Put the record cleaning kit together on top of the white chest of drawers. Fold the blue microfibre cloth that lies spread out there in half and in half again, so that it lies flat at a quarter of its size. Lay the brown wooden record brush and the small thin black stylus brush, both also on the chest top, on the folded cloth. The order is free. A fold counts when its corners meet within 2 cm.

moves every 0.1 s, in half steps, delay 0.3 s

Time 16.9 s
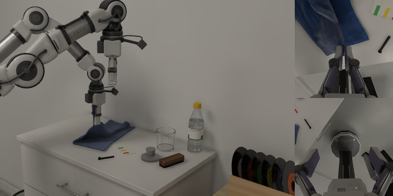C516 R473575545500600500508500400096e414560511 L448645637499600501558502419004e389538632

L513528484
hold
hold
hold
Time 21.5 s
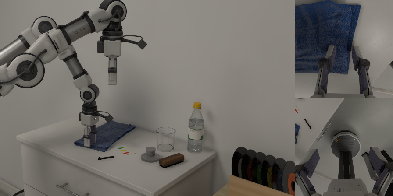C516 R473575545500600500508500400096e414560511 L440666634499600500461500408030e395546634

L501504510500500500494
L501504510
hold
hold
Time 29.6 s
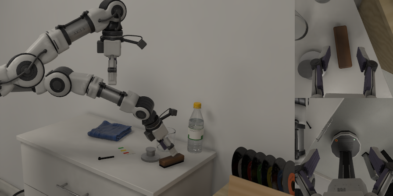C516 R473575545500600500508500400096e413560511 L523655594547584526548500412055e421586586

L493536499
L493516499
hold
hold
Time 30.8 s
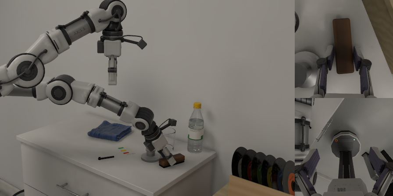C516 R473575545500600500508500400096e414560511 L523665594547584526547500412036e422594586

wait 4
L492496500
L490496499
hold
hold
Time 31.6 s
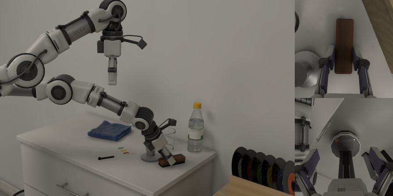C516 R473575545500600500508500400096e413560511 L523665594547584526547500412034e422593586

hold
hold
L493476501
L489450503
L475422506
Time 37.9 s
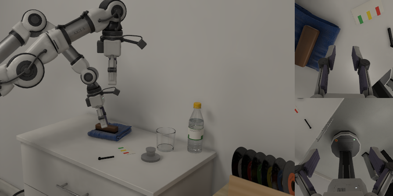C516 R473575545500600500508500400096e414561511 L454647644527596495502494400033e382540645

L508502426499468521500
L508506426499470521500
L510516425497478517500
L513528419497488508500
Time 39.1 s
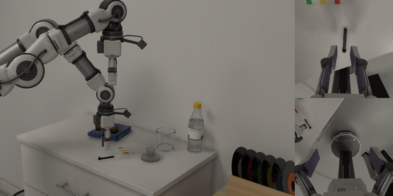C516 R473575545500600500508500400096e413560511 L460656606499600500541500409027e405545601

hold
L501500501
hold
hold
hold
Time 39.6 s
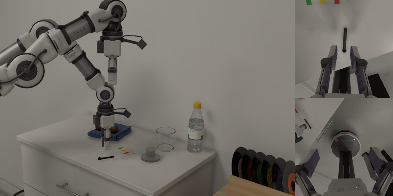C516 R473575545500600500508500400096e413560511 L460656606500600500540500408027e405544602

hold
L499512496
L497530494
L497542494
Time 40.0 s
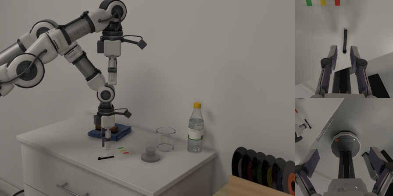C516 R473575545500600500508500400096e413560511 L460656606500600500540500408027e405545602

L497544494
L499534496
L497526497
hold
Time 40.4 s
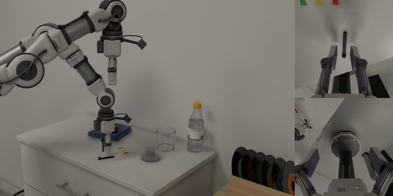C516 R473575545500600500508500400096e413560511 L460663606499600500540500408027e407548602

L496504499
hold
L499498499500500500491
L499498499
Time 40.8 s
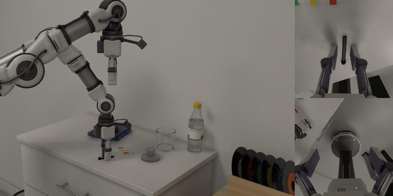C516 R473575545500600500508500400096e413560511 L460667606500600500540500408027e410552602

hold
hold
L497498497500500500492
hold
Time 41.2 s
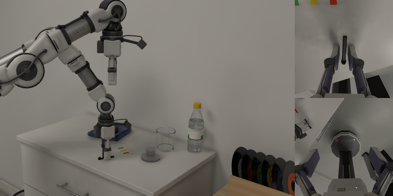C516 R473575545500600500508500400096e414560511 L460667606500600500540500408018e410552602

hold
hold
L499498499501500499491
hold
L499498499500500500500
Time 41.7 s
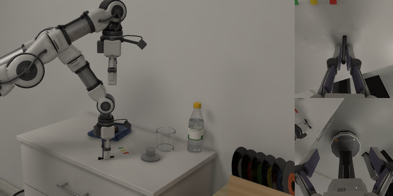C516 R473575545500600500508500400096e413560511 L460667606499600499540500408010e410552602

hold
hold
hold
L497474500
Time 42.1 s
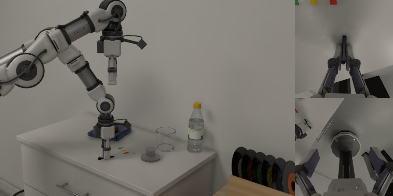C516 R473575545500600500508500400096e413560511 L460667606500600500540500408007e410552602

L497450503
L499424516500502500500
L499418533500506500500
L500434562500520500500
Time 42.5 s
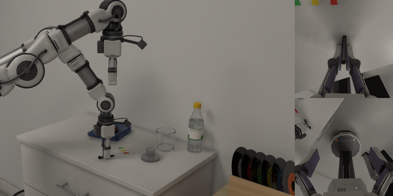C516 R473575545500600500508500400096e413560511 L460665606500600500540500408007e409551602

L500462588501532501500
L503482607501540501500
L503490613503540500500
L503490616503540500500
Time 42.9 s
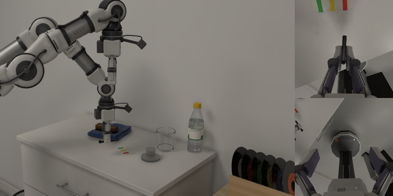C516 R473575545500600500508500400096e414560511 L460651614500600499532499405007e403543608

L501490615503540500500
L500490616503542500500
L500492616504542499500
L500492616503540500500
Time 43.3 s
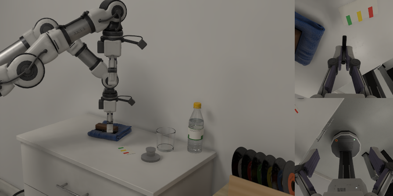C516 R473575545500600500508500400096e414560511 L461649637499600499506499400007e400546625

L501492615503540500500
L501500609503538500500
L501514603503536500500
L501546578503524500500
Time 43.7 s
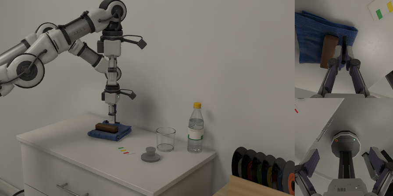C516 R473575545500600500508500400096e414561511 L462648660499600499478499402007e396552640

L500570551
L500570523
L499552507
L496528499
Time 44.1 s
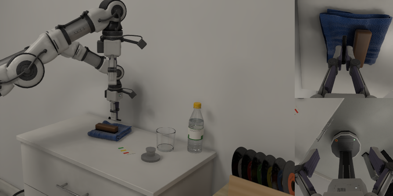C516 R473575545500600500508500400096e414560511 L463653678499600499459499409007e397563648

hold
hold
hold
hold
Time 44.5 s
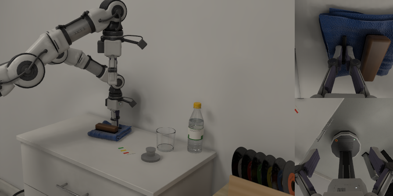C516 R473575545500600500508500400096e414560511 L463662681499600500459500409007e400571649

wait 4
L496498496500500500515
hold
hold
L497496497
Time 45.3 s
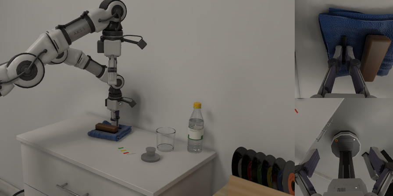C516 R473575545500600500508500400096e414560511 L463663680499600500459500409007e400571649

L497484497
L497464497
L494440492501500499512
L489418480
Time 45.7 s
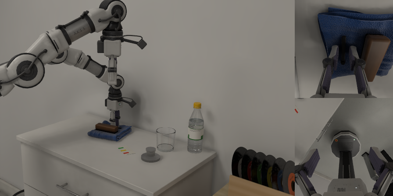C516 R473575545500600500508500400096e414561511 L463663680499600500459500409022e400571649

L479408459500500500527
L470412436
L463420424499500501539
L462428419
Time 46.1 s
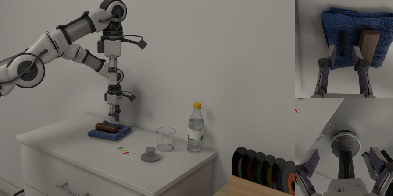C516 R473575545500600500508500400096e414561511 L462653679500600501459500409034e396563649

L466436426499500501525
L472450441
L482466462
L490484482
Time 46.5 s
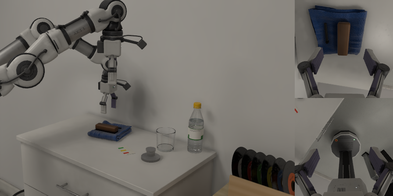C516 R473575545500600500508500400096e414560511 L456637666500600500459500409085e387547646

hold
hold
L497498497500500500500
hold
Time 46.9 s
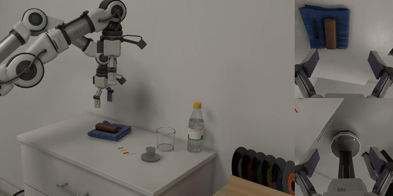C516 R473575545500600500508500400096e414560511 L452630658500600500459500409096e383539643

hold
hold
hold
hold
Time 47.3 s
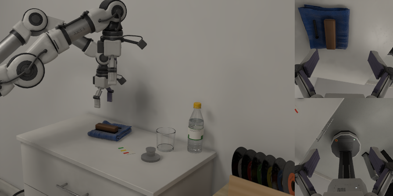C516 R473575545500600500508500400096e414561511 L452630658499600500459500409096e383539643

hold
hold
hold
hold
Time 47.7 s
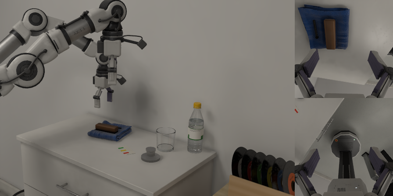C516 R473575545500600500508500400096e414561511 L452630658499600500459500409096e383539643

hold
hold
hold
hold
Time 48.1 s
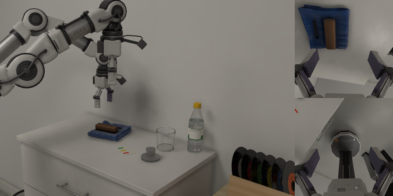C516 R473575545500600500508500400096e414561511 L452630658499600500459500409096e383539643

done
